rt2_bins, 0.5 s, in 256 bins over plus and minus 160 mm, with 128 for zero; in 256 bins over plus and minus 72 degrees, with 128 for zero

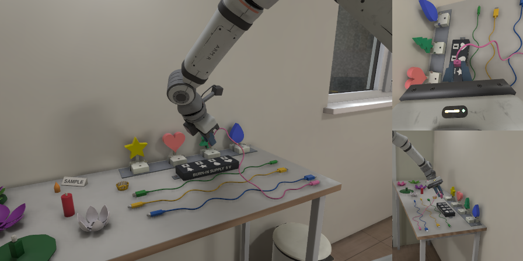R 641 182 123, 42 -48 -77, -90 -33 -28, 16. Camera -40 432 339, 93 -28 -25, -29 -96 -2

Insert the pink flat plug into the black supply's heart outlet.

0 174 84 95 109 147 106 255
